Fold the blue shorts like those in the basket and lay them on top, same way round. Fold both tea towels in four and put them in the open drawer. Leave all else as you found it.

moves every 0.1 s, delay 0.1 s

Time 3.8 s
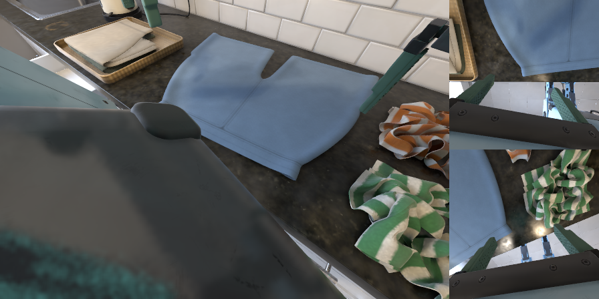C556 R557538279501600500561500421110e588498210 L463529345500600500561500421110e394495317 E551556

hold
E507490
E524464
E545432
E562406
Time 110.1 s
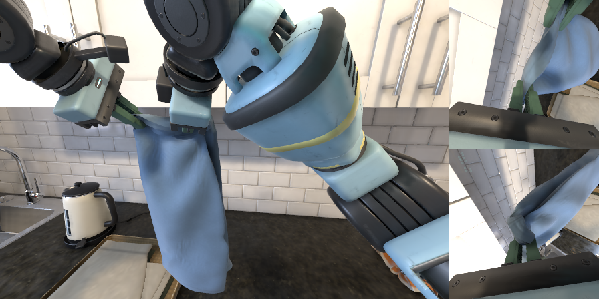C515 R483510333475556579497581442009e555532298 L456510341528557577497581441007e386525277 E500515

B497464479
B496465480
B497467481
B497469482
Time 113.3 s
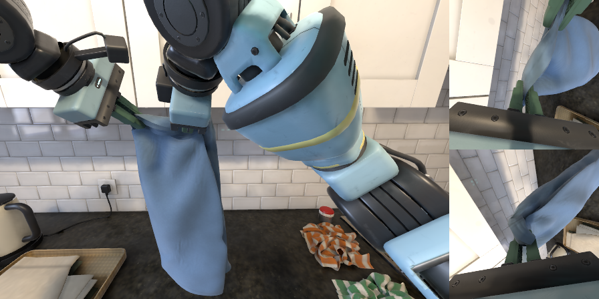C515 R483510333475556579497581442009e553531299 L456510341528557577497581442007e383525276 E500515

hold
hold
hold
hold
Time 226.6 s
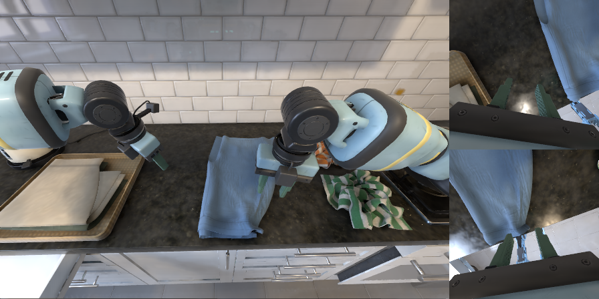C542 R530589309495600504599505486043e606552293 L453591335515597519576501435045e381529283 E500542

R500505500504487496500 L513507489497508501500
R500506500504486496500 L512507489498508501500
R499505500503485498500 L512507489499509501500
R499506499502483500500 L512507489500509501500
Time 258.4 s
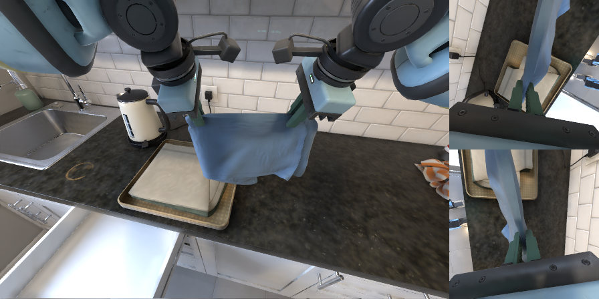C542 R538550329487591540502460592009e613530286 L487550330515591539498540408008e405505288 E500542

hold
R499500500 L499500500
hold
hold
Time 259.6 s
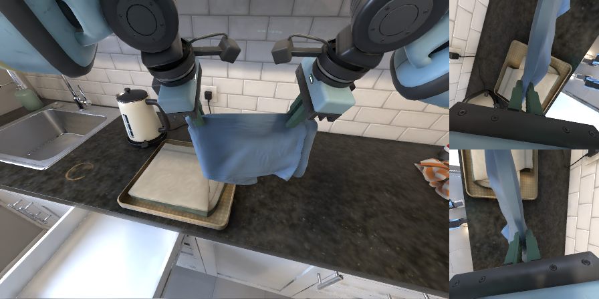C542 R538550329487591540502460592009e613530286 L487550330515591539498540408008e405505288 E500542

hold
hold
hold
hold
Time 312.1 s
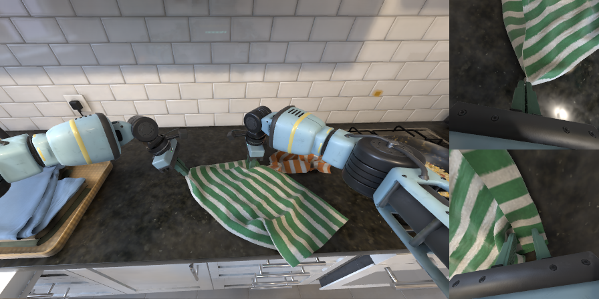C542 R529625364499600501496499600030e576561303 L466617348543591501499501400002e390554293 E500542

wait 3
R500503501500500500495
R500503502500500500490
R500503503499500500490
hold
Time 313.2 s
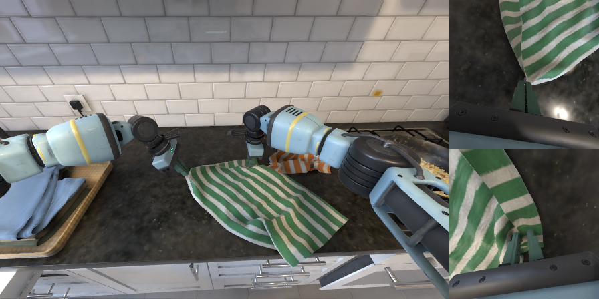C542 R528625366500600500496500600014e573561304 L466617348543591501499501400002e390554293 E500542

hold
R500504502500500500496
R500504503
R500504503499500500497
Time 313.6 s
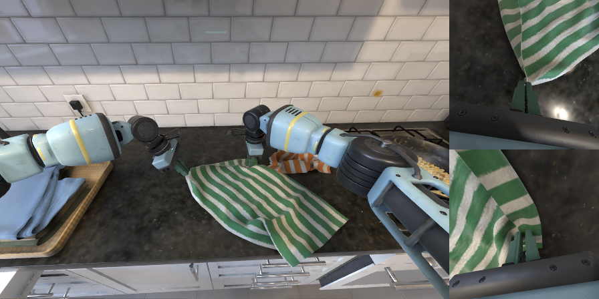C542 R528625367500600501496500600007e572561304 L466617348543591501499501400002e390554293 E500542

R500504503
R500504502
R501504502
R501505503
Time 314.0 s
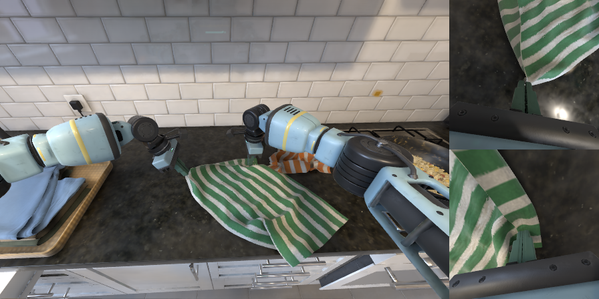C542 R528625367500600500496500600000e571561304 L466617348543591501499501400002e390554293 E500542

hold
hold
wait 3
R500497500500500500508
R500489500500500500511
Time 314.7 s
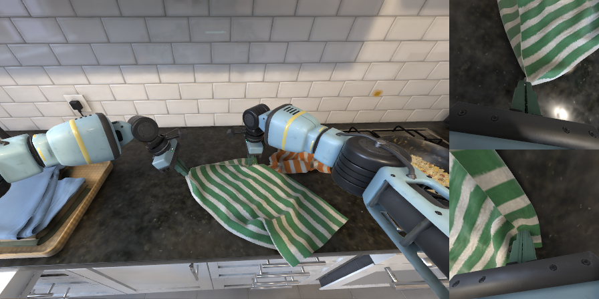C542 R528624368500600500496500600000e571561304 L466617348543590501499501400002e390554293 E500542

R500484501
R499484500500500500511
R497486499
R493488499500500500511
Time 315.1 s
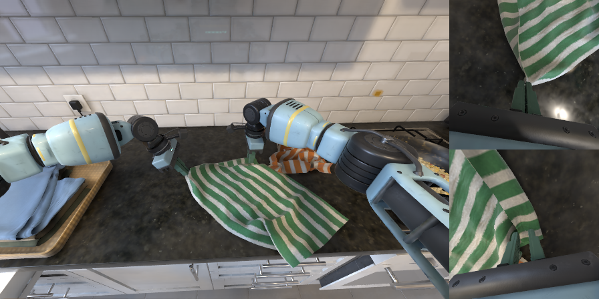C542 R528618368500600500496500600022e571558304 L466616348543591501499501400002e390554293 E500542

R488490498
R484491497500500500511
R480491496e487492501
R479493495
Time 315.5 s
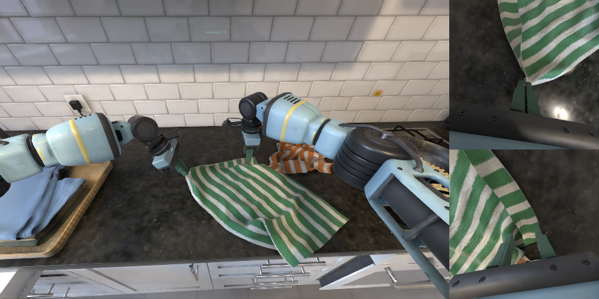C542 R523614367500600500496500600044e567555305 L466616348543591501499501400002e390554293 E500542

R487496497
hold
hold
hold
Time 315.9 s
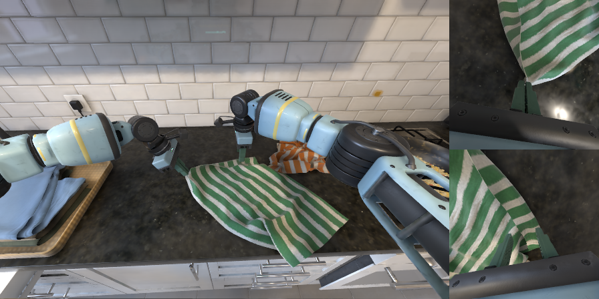C542 R518612366500600500496500600044e565554305 L466617348543590500499501400002e390554293 E500542

hold
R516492498500501504500 L503486502502500499500
R532484497499502509500 L507471503504500499500
R540480496499502511500 L511464503504500499500
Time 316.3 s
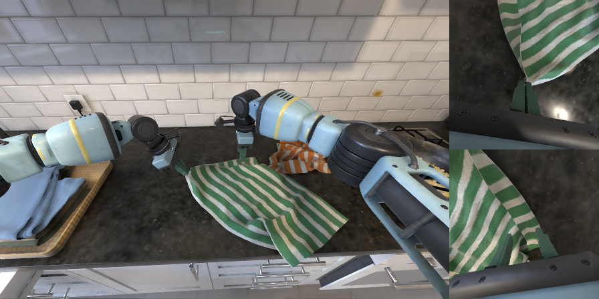C542 R523610365496600500497500600044e576554304 L467613349544590502499503400002e390552292 E500542

R538482494500501511500 L511465502504500499500
R533484494500501511500 L510465502504501498500e500484501
R529486495499502510500e537498488 L509465501504500498500e501483501
R526488495499502510500 L511465500504500498500e501484500
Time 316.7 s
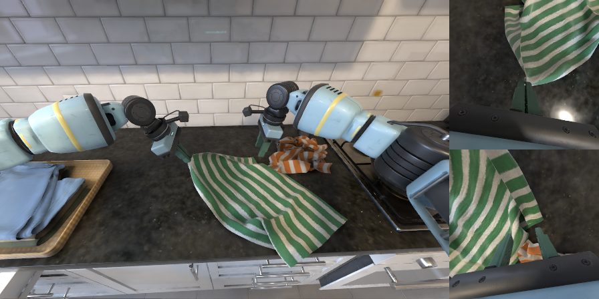C542 R538602362480598500499500600044e594554299 L471597349545589508499509400002e390545293 E500542

R523488496500502510500 L512464500505500498500e502484500
R521493494499501509500 L513465499506501498500e502486500
R518493494499500509503 L513464499507501497500e501486499
R517493494500500508500 L513463498508501497500e500485498
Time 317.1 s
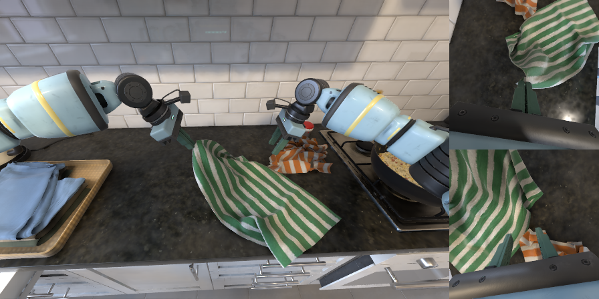C542 R547597360466594500501500600044e605554293 L477581349548587514498517402002e391538293 E500542

R516495492500500508500 L514463497508501497500e501485498
R514495491500500508500 L516463496508501496500e502486499
R513495491500500508500 L517462496508501496500e503485499
R511497490499500508500 L516463495507501497500
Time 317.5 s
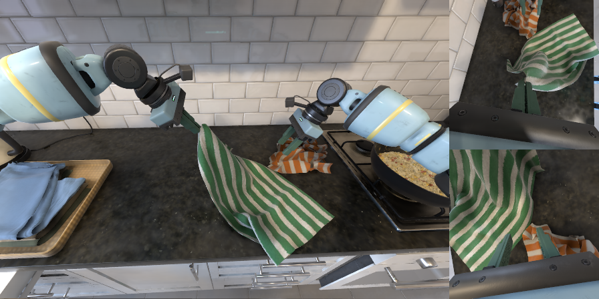C542 R554595356455589501501500600047e614557287 L483565347553582524498529404002e391532292 E500542

R508495490500500508503 L517461494508501497500
R505498489500500508500 L518462493508501497500
R504499489500500507500 L518464493507501497500
R502498494500500504500 L511478496505501498500
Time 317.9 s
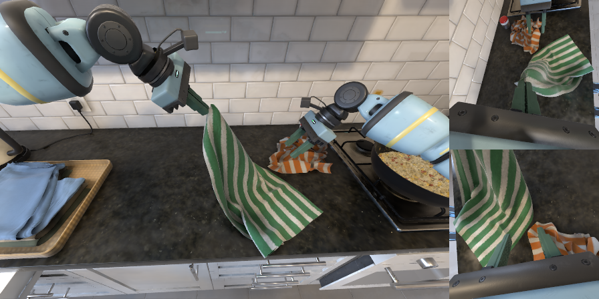C542 R557594352445583501501500600050e620559282 L491548345557576532499540408002e394525292 E500542

L503493499502500499500
L499500501
hold
hold
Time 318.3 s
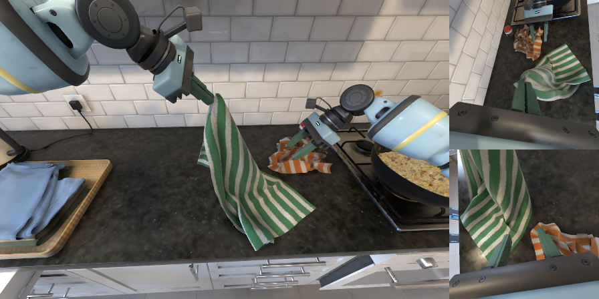C542 R558593351443582501501500600050e620559281 L493544344558574534499542409002e395525292 E500542

hold
hold
hold
L499501500
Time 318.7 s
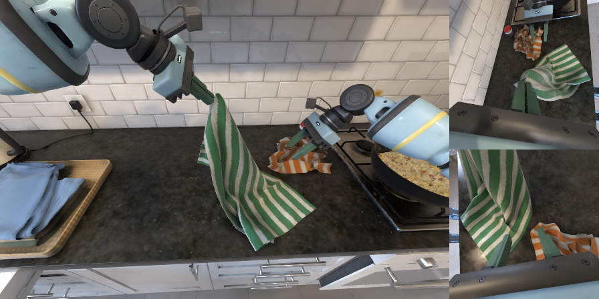C542 R558593351443582501501500600050e620559281 L493544344558574534499542409002e395525292 E500542

hold
hold
hold
hold
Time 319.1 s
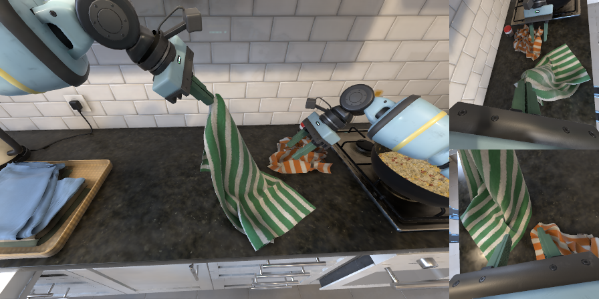C542 R558593351443582501501500600050e620559281 L492545344558574534499542409002e394525292 E500542

hold
hold
hold
hold
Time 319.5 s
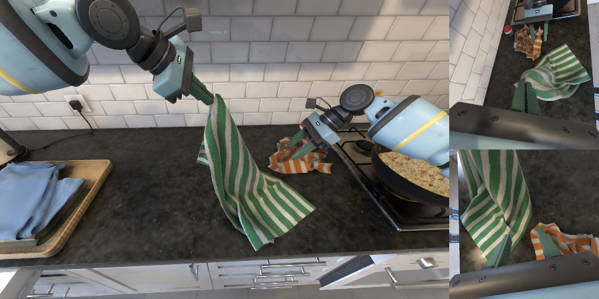C542 R558593351443582501501500600050e620559281 L492545344558574534499542409002e394525292 E500542

hold
hold
hold
hold
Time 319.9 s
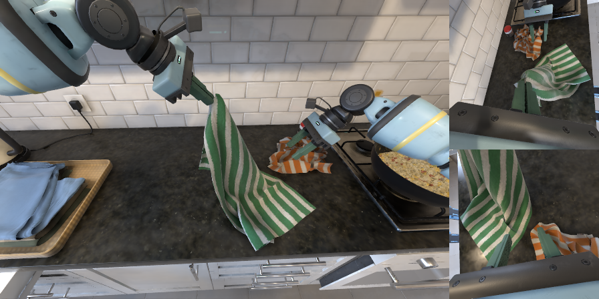C542 R558593351443582501501500600050e620559281 L492545344558574534499542409002e394525292 E500542

hold
hold
hold
hold
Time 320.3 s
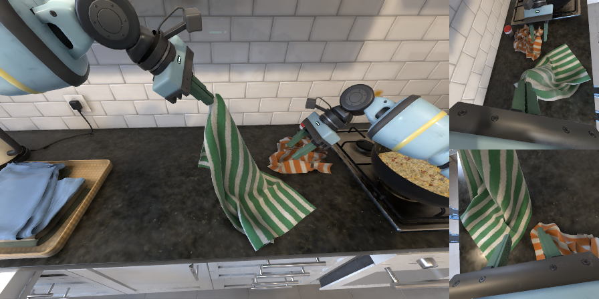C542 R558593351443582501501500600050e620559281 L492545344558574534499542409002e394525292 E500542

hold
hold
hold
hold
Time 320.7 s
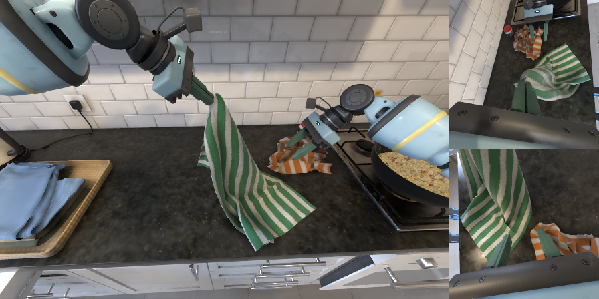C542 R558593351443582501501500600050e620559281 L492545344558574534499542409002e394525292 E500542

hold
hold
hold
hold
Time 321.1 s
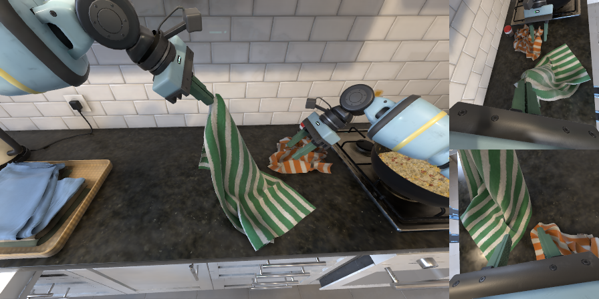C542 R558593351443582501501500600050e620559281 L492545344558574534499542409002e394525292 E500542

hold
hold
hold
hold
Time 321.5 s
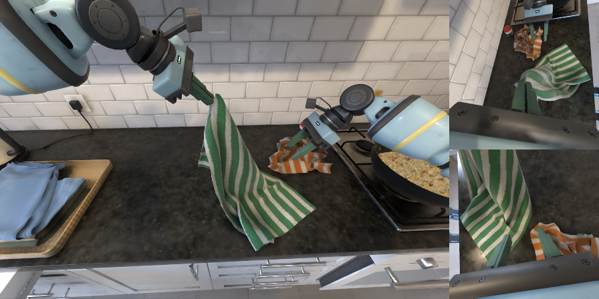C542 R558593351443582501501500600050e620559281 L492545344558574534499542409002e394525292 E500542

hold
hold
hold
hold
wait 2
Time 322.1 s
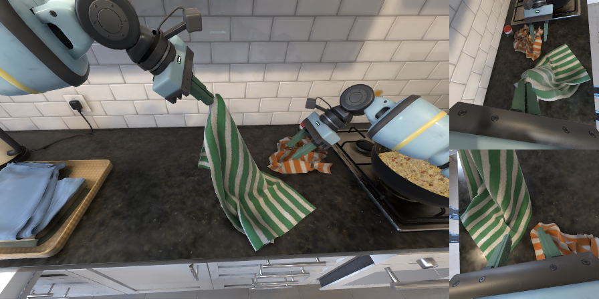C542 R558593351443582501501500600050e620559281 L492545344558574534499542409002e395525292 E500542

hold
R500500499500499499500 L496506491496498501500e496496496
R500500499500497498500 L492513482493497502500
R499499500500497498500 L490516479491496503500
R498500500500497497500 L489518479491496503500
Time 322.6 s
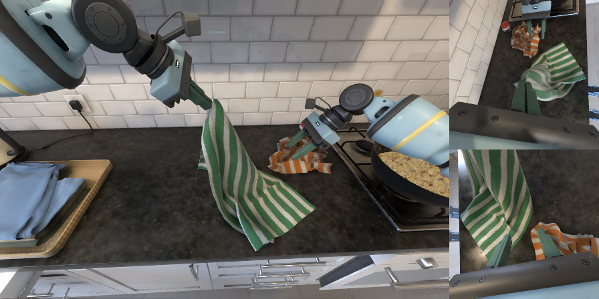C542 R558593351444583499499500600050e619559282 L490548339555578531501536407002e392524290 E500542

R497500500500497497500 L488519478491496503500
R496501500500497497500 L488520478491496503500
R496501500500497497500 L488520478491496503500
R495500500500497497500 L487521478491496503500
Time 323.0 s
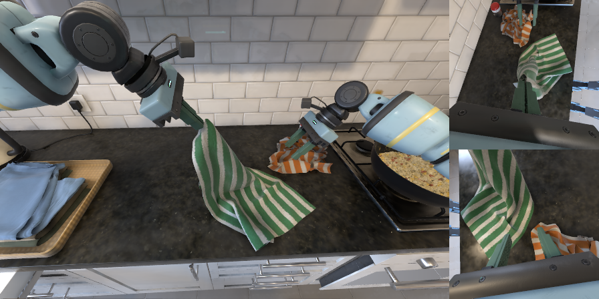C542 R556594351448585497494500600050e617558284 L485557330550584523506524403002e388526288 E500542

R491500500501496496500 L486523478490496504500e491502493
R487501500501495494500 L485524477490496505500
R482501500501495493500 L484525477490496506500
R477502499501494493500 L482529476490496506500
